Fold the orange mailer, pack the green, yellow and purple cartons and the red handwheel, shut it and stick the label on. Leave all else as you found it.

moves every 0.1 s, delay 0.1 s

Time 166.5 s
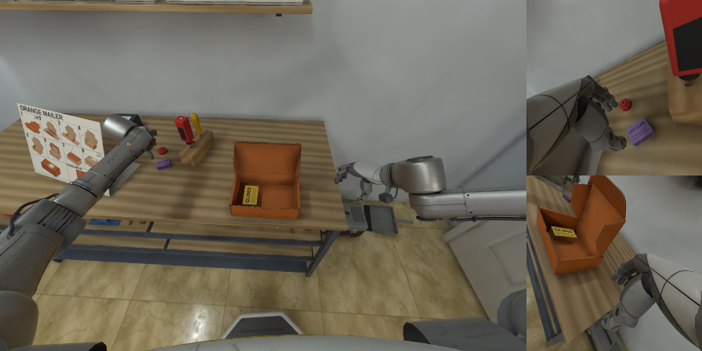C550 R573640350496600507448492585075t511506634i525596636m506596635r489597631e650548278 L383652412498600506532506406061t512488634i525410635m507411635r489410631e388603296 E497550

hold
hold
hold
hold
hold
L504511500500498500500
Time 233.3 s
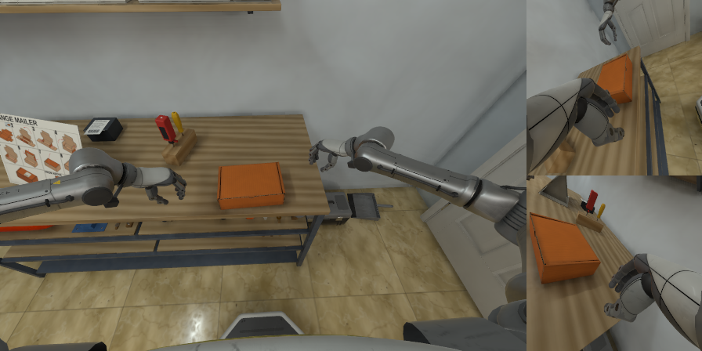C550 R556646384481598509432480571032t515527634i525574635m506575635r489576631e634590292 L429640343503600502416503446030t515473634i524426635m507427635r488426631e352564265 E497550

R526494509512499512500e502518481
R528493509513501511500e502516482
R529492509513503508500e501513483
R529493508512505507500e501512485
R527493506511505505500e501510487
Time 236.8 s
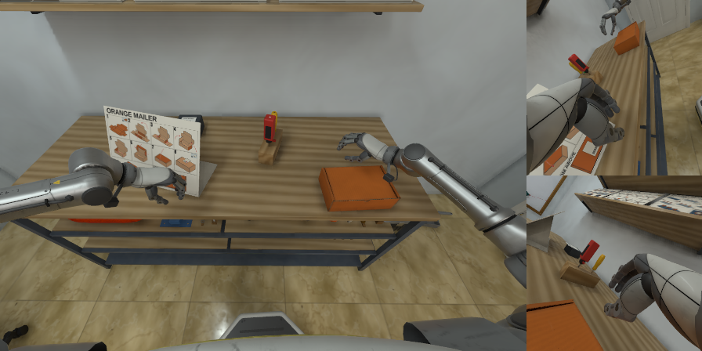C550 R581640394459579545447439559032t515527634i525574635m506575635r489576631e641602274 L428640342503600502416503446030t515473634i524426635m507427635r488426631e356564265 E497550

B505574506
B505573506
B504572505
B504571505
B504568505
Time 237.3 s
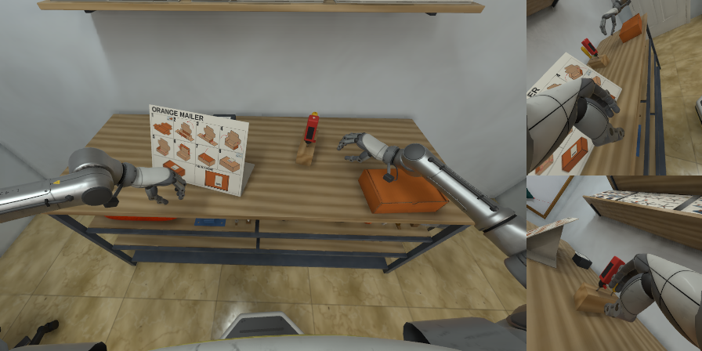C550 R581640394459579545447439559032t515527634i525574635m506575635r489576631e641602274 L428640342503600502416503446030t515473634i524426635m507427635r489426631e355564265 E497550

B504565505
B504562504
B504558504
B504555504
B503551504
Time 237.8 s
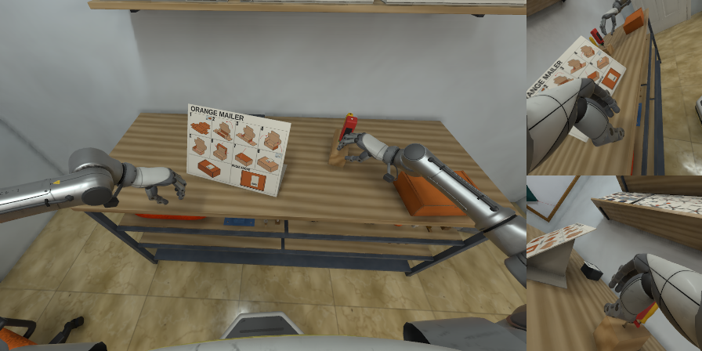C550 R581640394459579545447439559032t515527634i525574635m506575635r489576631e637602274 L429640343503600502416504446030t515473634i524426635m507427635r488426631e352564265 E497550

B503546503
B503541503
B502536503
R502500499 B502531502
B502525502
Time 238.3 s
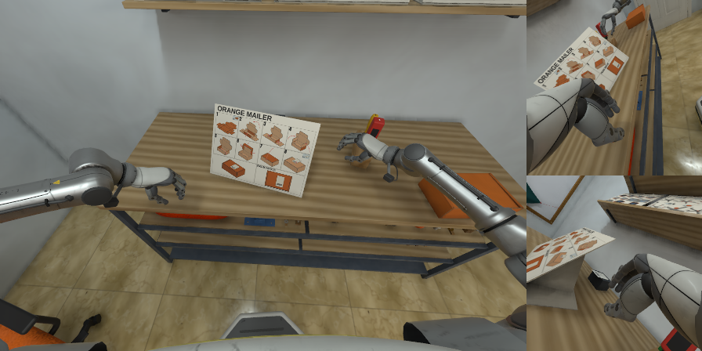C550 R581640394459579545447439559032t515527634i525574635m506575635r489576631e639602274 L429640342503600502416504446030t515473634i524426635m507427635r488426631e354564265 E497550

B501519502
B500513501
B501508500
hold
hold
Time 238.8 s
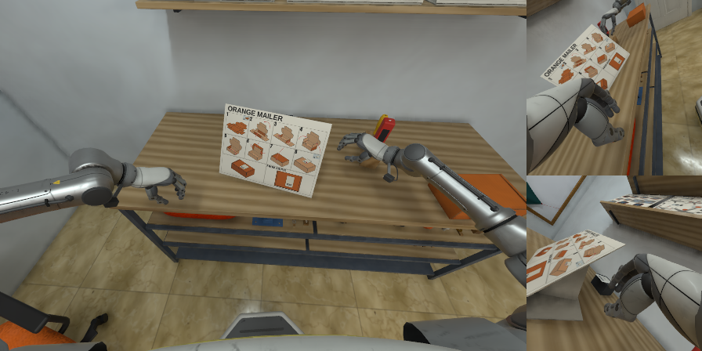C550 R581639394459579546447439559032t515527634i525574635m506575635r489576631e637602274 L429640343503600502416504446030t515473634i524426635m507427635r488426631e352564265 E497550

hold
hold
hold
hold
hold
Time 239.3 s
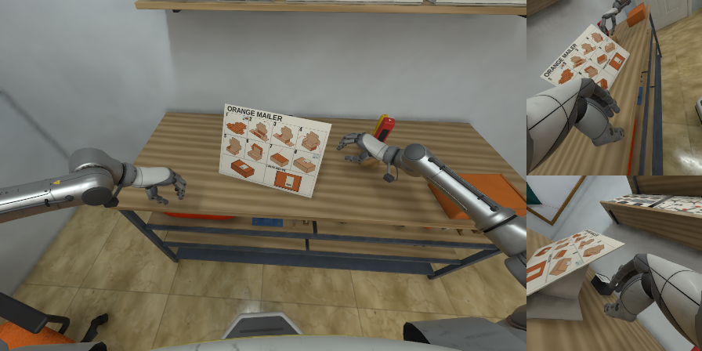C550 R581640394459579545447439559032t515527634i525574635m506575635r489576631e637602274 L428640343503600502416503446030t515473634i524426635m507427635r488426631e352564265 E497550

hold
hold
B505499503
B514496511
B525492519
B536489527
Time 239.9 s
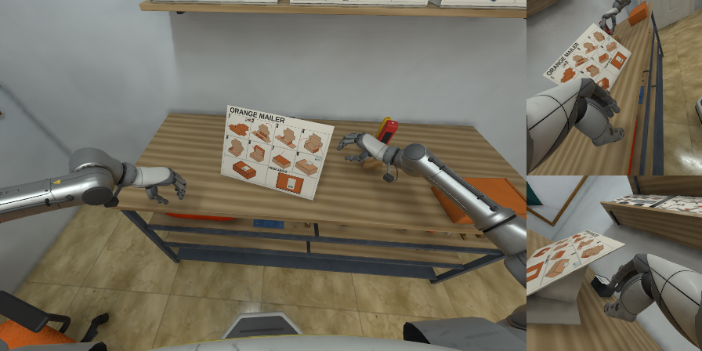C550 R581639395459579546447438558032t515527634i525574635m506575635r489576631e637602277 L429640344503600502416504446030t515473634i524426635m507427635r488426631e352564267 E497550

B545488533
B550487537
B551486538
B550486538
B547487535
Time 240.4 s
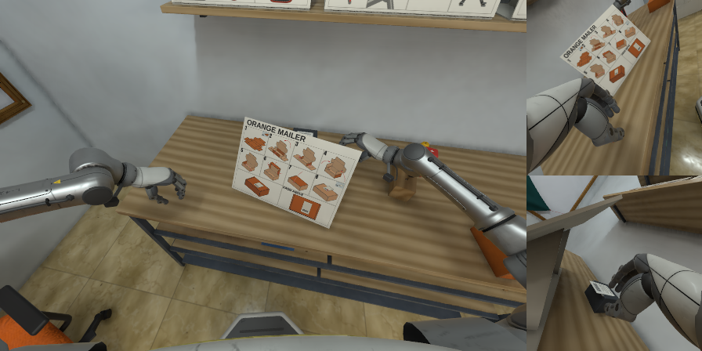C550 R581640394459579545447439559032t515527634i525574635m506575635r489576631e637602274 L428640342503600502416503446030t515473634i524426635m507427635r488426631e351564264 E497550

B541489530
B531491523
B520494515
B509497507
hold
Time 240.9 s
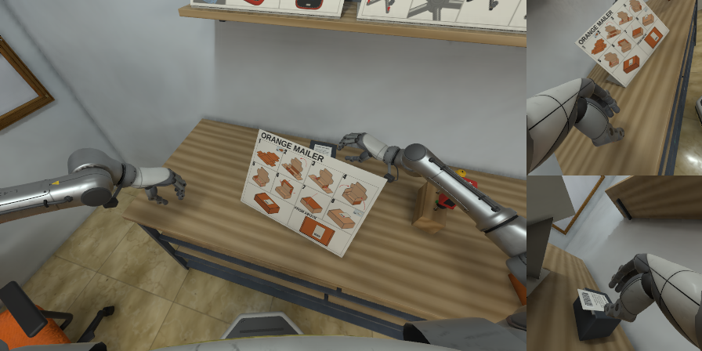C551 R581640393459579545447439559032t515527634i525574635m506575635r489576631e637601271 L428640341503600502416503446030t515473634i524426635m507427635r489426631e351563263 E497550

hold
hold
hold
hold
hold
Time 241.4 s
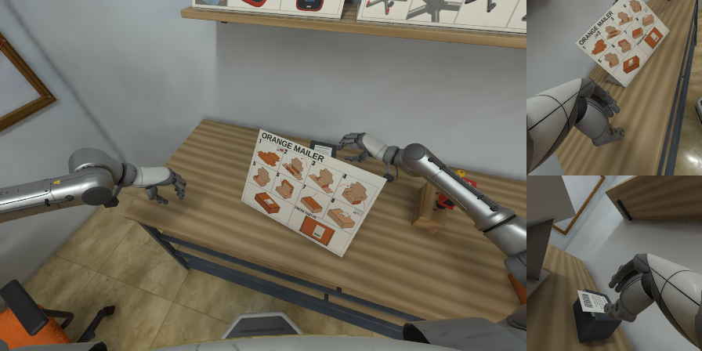C550 R581640394459579545447439559032t515527634i525574635m506575635r489576631e637602274 L428640343503600502416503446030t515473634i524426635m507427635r489426631e352564265 E497550

hold
hold
hold
R498510497505500505500
R496521494511499510500
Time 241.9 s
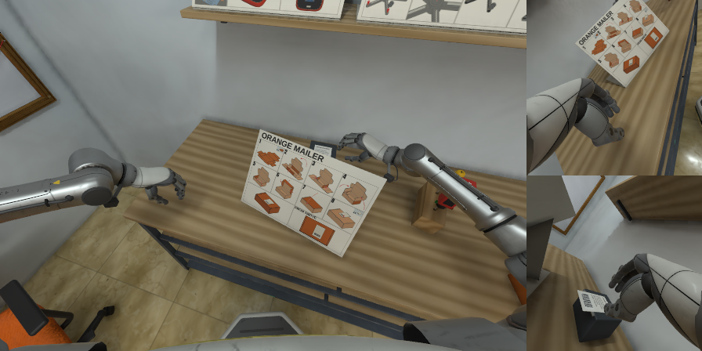C550 R581641394457577547449436557032t515527634i525575635m506575635r489576631e635606273 L428640343503600502416503446030t515473634i524426635m507427635r488426631e352564265 E497550

R496527491514499512500
R497526491514500513500
R496526492514500513500
R494525494513499512500
R489523501510499509500
